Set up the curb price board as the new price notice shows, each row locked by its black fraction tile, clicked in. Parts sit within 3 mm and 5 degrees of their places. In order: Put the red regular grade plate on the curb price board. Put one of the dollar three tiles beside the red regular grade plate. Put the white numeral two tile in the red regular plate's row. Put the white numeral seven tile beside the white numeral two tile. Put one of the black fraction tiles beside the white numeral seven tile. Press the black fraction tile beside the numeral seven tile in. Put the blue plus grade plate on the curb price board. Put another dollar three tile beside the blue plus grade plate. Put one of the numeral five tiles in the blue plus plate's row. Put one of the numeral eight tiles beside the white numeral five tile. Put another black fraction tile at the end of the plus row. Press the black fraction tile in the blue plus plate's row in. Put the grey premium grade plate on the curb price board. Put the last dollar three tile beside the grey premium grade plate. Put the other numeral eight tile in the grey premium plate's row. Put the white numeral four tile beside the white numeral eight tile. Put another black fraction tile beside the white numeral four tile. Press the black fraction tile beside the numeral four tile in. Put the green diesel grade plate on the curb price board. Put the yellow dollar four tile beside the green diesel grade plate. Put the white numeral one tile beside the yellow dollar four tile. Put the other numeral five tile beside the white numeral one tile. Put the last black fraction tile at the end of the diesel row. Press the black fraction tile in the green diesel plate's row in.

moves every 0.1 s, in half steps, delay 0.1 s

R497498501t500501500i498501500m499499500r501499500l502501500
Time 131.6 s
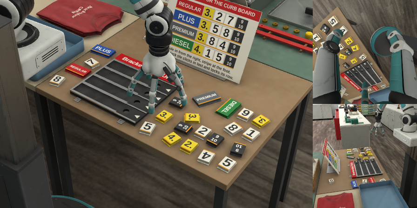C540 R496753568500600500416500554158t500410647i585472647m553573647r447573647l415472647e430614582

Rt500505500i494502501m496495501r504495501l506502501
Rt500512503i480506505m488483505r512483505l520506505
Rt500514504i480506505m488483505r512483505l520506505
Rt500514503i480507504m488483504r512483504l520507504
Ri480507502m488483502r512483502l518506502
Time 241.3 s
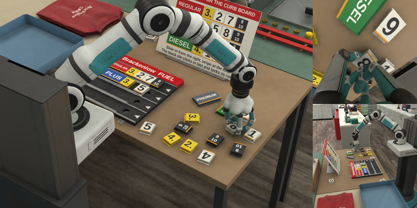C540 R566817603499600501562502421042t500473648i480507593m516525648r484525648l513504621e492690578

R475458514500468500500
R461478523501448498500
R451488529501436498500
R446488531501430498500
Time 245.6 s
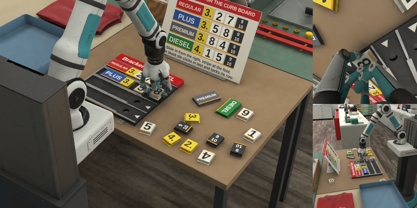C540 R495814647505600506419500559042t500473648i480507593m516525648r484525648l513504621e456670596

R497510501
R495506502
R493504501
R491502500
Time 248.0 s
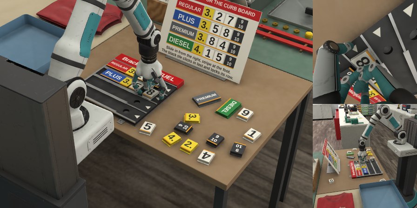C540 R488817653500600501419499559062t500444646i480507593m517526649r484525648l513504621e454673601

Rm495491498r499501500
Rm497494496
Rm501503498
Rm503506499r498502499
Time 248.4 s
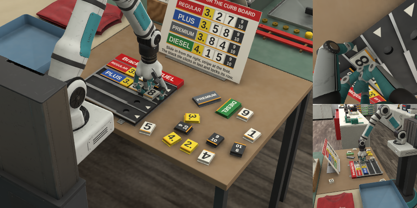C540 R488817653500600501419500559057t500444646i480507593m513518646r483525648l513504621e455673602

R501498498m504507501
R501486498m502505502
R501474498t500502500m502503501
R503464495500506500500m502501500r499500500
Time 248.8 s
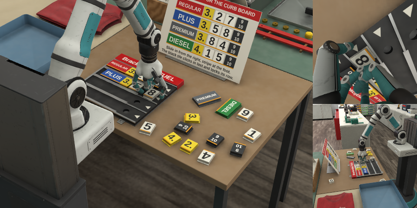C540 R488816653500600501419500559064t500444646i480507593m516526647r482527647l513504621e454672601

R508462488500516500500t500502500m502500499
R522472475500534500500t500502500
R534482466500554500500
R541490456499568502500
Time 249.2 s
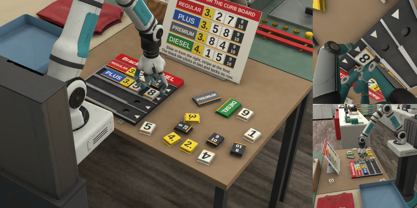C540 R491809649500600501432500573063t500446646i480507593m518526647r481527647l513504621e453669596

R545490451500574500500
R546490450500578500500m501500500
R545492451500578500500
R545492451500576500500
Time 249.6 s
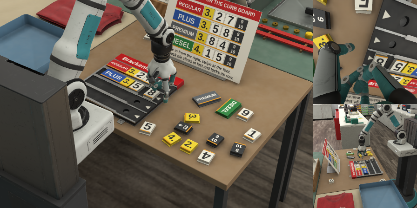C540 R502807638500600501489499599063t500447646i480507593m519526647r481527647l513504621e457667590

R545492451500576500500
R545492451500578500500
R545494451500578500500
R546494450500576500500
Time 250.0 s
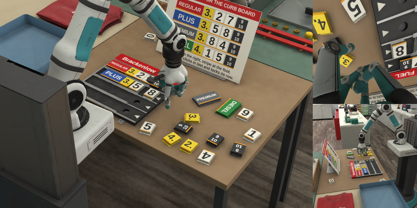C540 R511806629500600501540499592063t500447646i480507593m519526647r481527647l513504621e459667586

R546494450500576500500
R545496451500578500500
R544498451500578500500
R544498451500576500500
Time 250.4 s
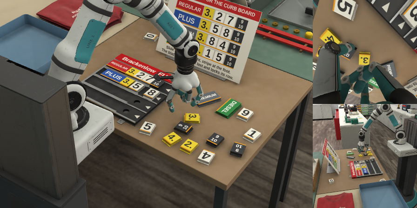C540 R521806618500600501584499554063t500447646i480507593m519526647r481527647l513504621e463667581

R545498451500576500500
R545498451500578500500
R544500451500578500500
R545500451500578500500
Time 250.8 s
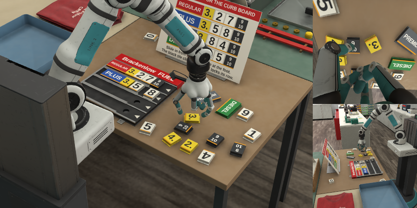C540 R531805608500600502600500499063t500447646i480507593m519526647r481527647l513504621e468668577

R544502451500576500500
R544502451500576500500
R543502452500578500500
R545502453500578500500
